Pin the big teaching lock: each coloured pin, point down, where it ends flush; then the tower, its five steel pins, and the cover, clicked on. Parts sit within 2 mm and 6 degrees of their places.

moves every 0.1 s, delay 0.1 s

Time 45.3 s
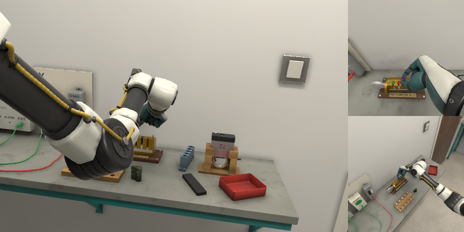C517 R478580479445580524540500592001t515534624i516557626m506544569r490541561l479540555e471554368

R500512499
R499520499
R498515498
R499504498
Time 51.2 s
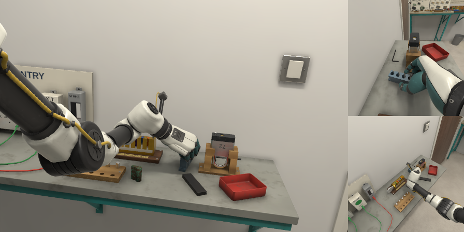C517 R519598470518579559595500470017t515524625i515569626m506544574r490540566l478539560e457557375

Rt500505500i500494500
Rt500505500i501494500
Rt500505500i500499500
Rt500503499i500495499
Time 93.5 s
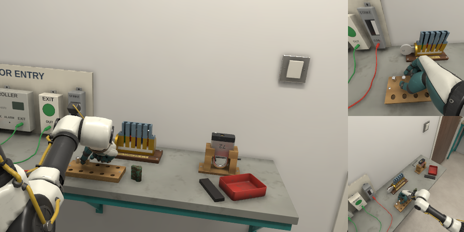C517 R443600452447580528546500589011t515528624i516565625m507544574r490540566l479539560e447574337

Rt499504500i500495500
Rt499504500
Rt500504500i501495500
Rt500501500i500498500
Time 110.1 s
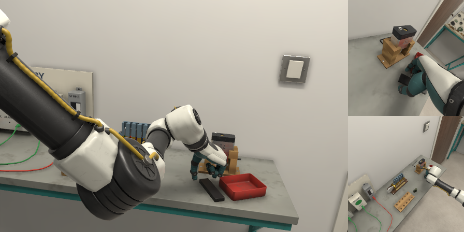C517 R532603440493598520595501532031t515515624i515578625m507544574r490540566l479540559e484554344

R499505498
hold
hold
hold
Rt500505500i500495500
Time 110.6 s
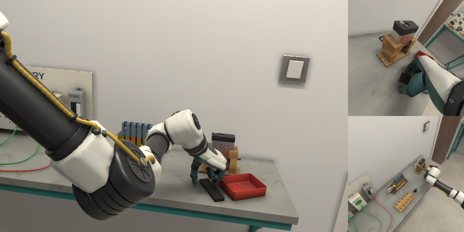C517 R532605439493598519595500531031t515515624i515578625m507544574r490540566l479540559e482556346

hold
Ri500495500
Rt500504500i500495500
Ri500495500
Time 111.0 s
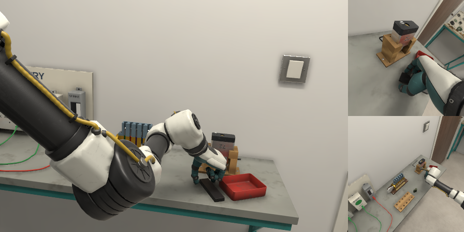C517 R532605439493598519595500531024t515520624i515573626m507544574r490540566l479540559e482556346

Rt500504500i500495500
Rt500504500i500495500
Rt500504500i500495500
Rt500504500i500494500
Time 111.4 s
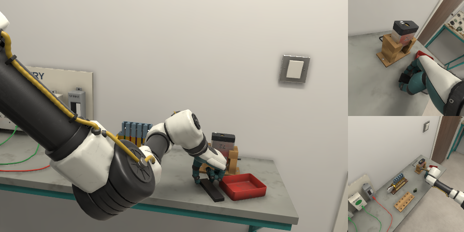C517 R532605439493598519595500531016t516524624i515567626m507544574r490540566l479540559e482556346

Rt500501500i500498500
Rt500505499i501494498m500500499r500500499
Rt500508498i501492497m500500497r500500497l500500497
R497498499
R493498498t500509498i500492498m500500497r500500497
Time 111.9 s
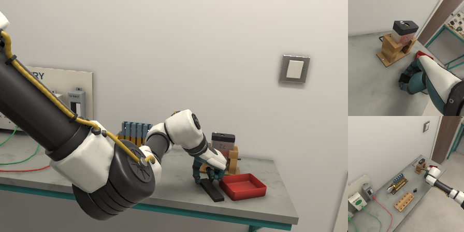C517 R532605439493598519595500531014t515525624i516565625m507544573r490540565l479540558e482556346

R488498496i501492498m500500497r500500497l501501498
R485498494m500500497l501501498
R486498495m500500497r500500497l501501498
R489498496m500500497l500500498
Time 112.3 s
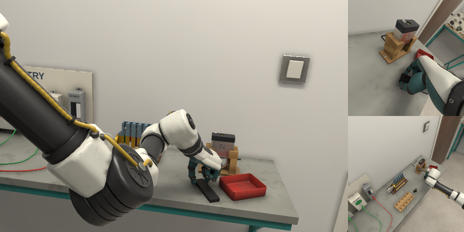C517 R528605438493598520595500531014t515526624i515565625m507544569r490540561l479540555e481557343

R493498498
Rm500500497r500501498l500501498
hold
hold
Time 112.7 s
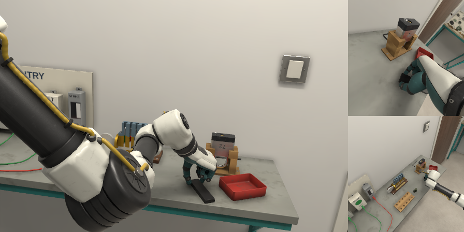C517 R525605437494598520595500531014t515526624i515565625m507544565r490540558l479541553e481557342

Rt500504499i500496499
R499497499t499500500i500499500m500500501r500499501l500499501
Rt500498500i500502500
Rt500496500i500504500
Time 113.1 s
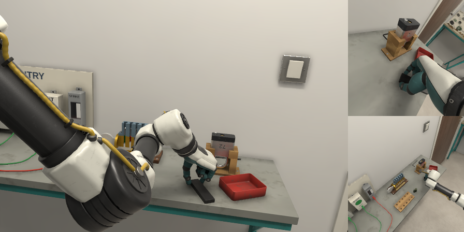C517 R525605437493598520595500531015t515524624i515566625m507544564r490540558l478541552e481557341

Rt500490500i500512500m500500502r500500502l500500502
Rm500500506r500500503l501498503
Rt500495500m499500506r500499503l501498503
Rm499500506r500500502l501499503
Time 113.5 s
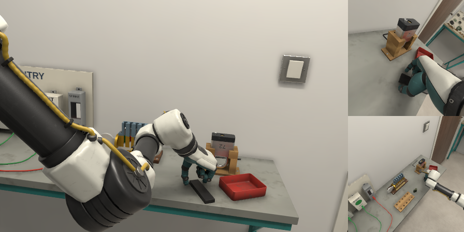C517 R525605437493598519595500531030t514515624i515577625m507544569r490540561l479539555e481557341

Rr500500502l500500502
Rm500500503r500500502l500500502
R499498499501500500500r500500502l500500502
R498498498502500501500r500500502
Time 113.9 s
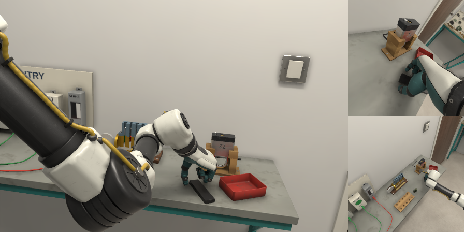C517 R525605437493598520595500531031t515515624i515578625m506544574r490539564l479539558e481557341

R500497494505499502500l500500501
R503497489508499503500r500501501l500500501
R505498484510499504500r500501501
R506498482512500504500
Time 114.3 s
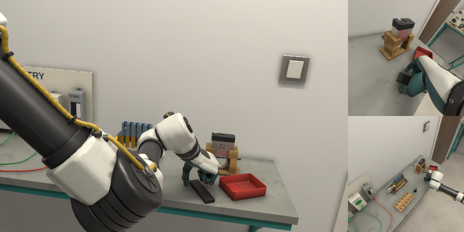C517 R526604434490595528595500532031t515515624i515578625m506544574r490540565l479539559e485555335

R506499482512500504500
R505501485510499504500
R502501490507499503500
R500501495
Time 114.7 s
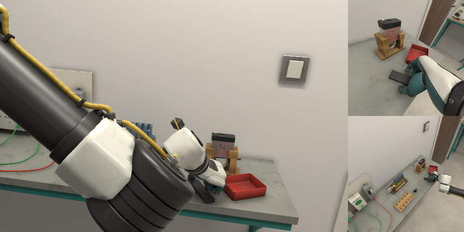C517 R528605428485589543594500533031t515515624i515578625m506544574r490540566l479539560e494545322

R500501498
hold
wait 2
Rt500505500i500495500
hold
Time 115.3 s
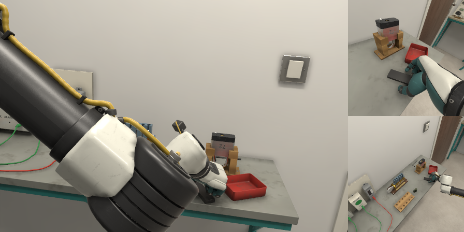C517 R528605427484588544594500533031t515515624i515578625m506544574r490540566l479539560e495544320

Rt500505500i500495500
Rt500504500i500495500
Rt500504500i500495500
Rt500504500i500495500
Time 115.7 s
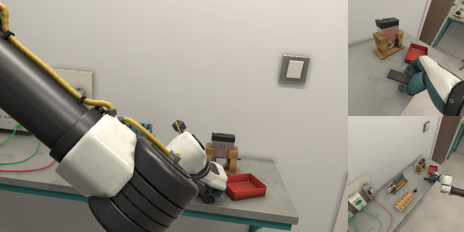C517 R528605427484588544594500533023t515520624i515572626m506544574r490540566l479539560e495544320

Rt500504500i500494500
Rt500505500i500494500
Rt499505500i500494500
Rt500501499i500498499
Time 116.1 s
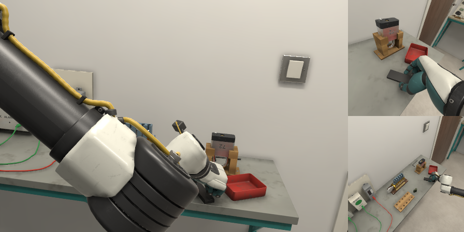C517 R529605427484588544594500533016t516524625i515566626m506544574r490540566l479539560e495544320

Rt500505499i501493498m500500499r500500499l500500499
Rt500508498i501491497m500500497r500500497l501500497
R499493500t500506499i500495499
R499485500t500505499i500497499m500500497r500500497l501500497
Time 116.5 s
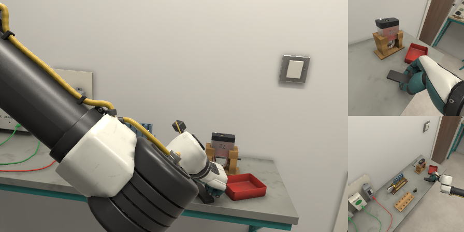C517 R528605427484588544594500533015t515525624i515564625m506544572r490540564l479539558e495544320

R494474501m500500497r500500497l500501498
R485465503m500500497r499501498
R472463505
R460467508
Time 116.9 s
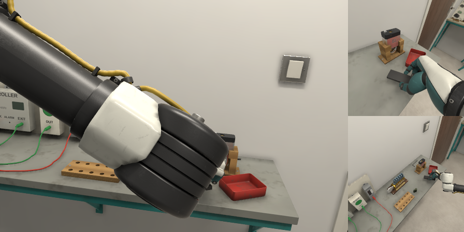C517 R525594427485588544594500533015t515525624i515565625m506544569r490541561l479540555e502533319

R456473511500496500500i501494499m500500499r500501499l500500499
R458477515500489500500t501506499i501493499m500500498l500501499
R465482517500484500500t501507499m500500498r500501498l500501498
R472486519500482501500t500505499i500495499
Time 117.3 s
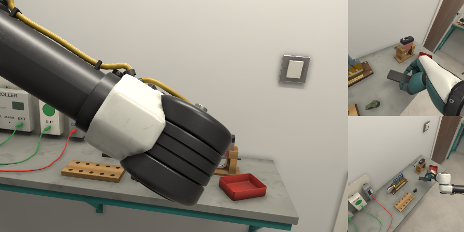C517 R507583433480588542591500542015t515525624i515565626m506544567r490542560l478540554e503531321

R475487522500481501500i500496499l501500500
R478488523500481500500t500504499m500500501r500500501
R480489523500481500500
R482490524500481500500
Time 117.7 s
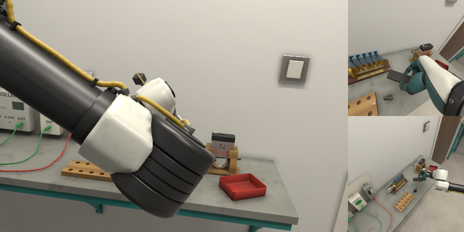C517 R497578442469588535575501566015t515525624i515565626m506544567r490542559l479541554e500538326

R484491525500482500500
R485491526500482499500
R485491527500481499500
R485491527500481500500
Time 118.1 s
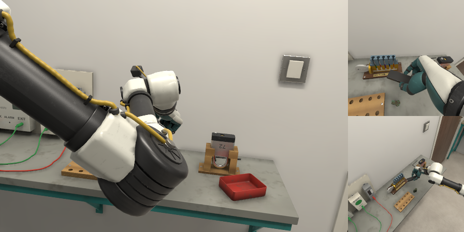C517 R490575453461588525555501584015t515525624i515565626m506544567r490542560l479541554e493546338

R485491528501481500500l500499501
R485490530501481500500
R483491532500482499500
R481492533500483499500t500506499i501494498
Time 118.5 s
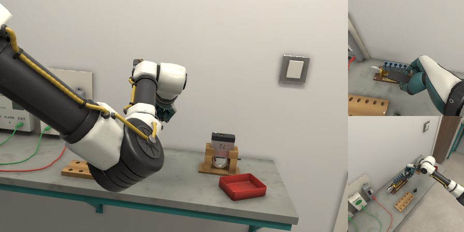C517 R484572465455588513529501596015t515525624i515565626m506544567r490542560l478540555e485550356

R481495531500488500500t500507499i501493498r500500499l500501499
R484499526500495500500t500508499i501492498m500500499
R489503518501499499500t501509498i501492498m500500498r500500498l500501498
R495506508501500499500m500500497r500501498
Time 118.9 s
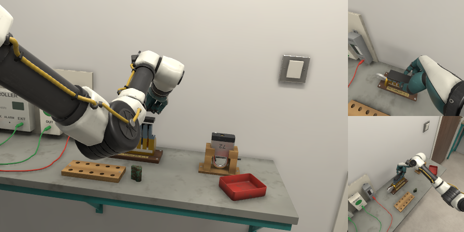C517 R477571478453588506514501599014t515525624i515565625m507544567r490542559l478541554e473547375

R498506501t501507498i501493498
R499502499t501504499i501495499m500501500
Rm500500502r500499501l501500501
Rt500505499m500500503r500499502
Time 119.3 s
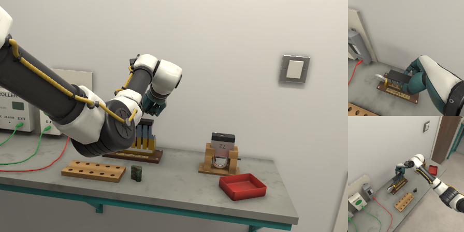C517 R477574479453588506515500599015t516525624i515565625m507544565r490543558l478541553e470547377

R498498499l501499502
hold
R499499499
hold
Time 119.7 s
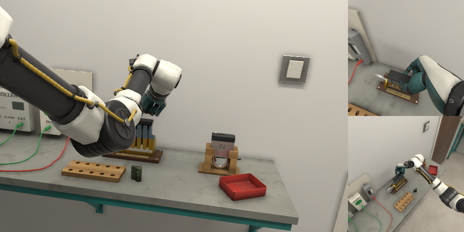C517 R477574480454588507515500599015t515525624i515565625m507544567r490542560l479540555e470548377

hold
R499497499
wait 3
R499498498
R499498497
hold
